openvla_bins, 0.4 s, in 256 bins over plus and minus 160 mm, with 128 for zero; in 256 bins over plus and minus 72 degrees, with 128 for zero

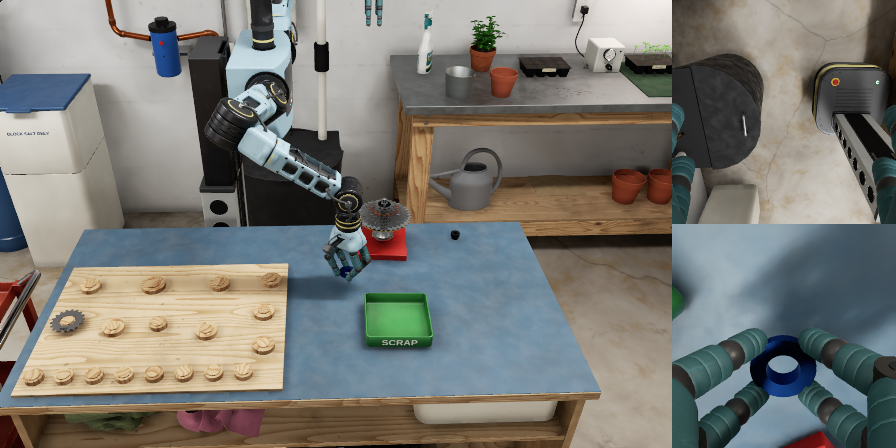R 29 114 1548, 0 82 57, -81 -33 48, 17, tips 19 -17 130, 19 16 131, -19 16 130, -19 -17 130. L 127 -712 2134, 0 82 57, 0 57 -82, 112, tips 19 66 131, 19 -66 131, -19 -66 131, -19 66 131. Base. Camera 1031, 0 -82 -57

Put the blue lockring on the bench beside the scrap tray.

125 145 135 128 130 130 5 128 128 128 128 128 128 128 128 128 128 128 128 128 128 128 128 128 128 255 128 128 128 128 128 128 128 128 128 128 128 128 128 128 128
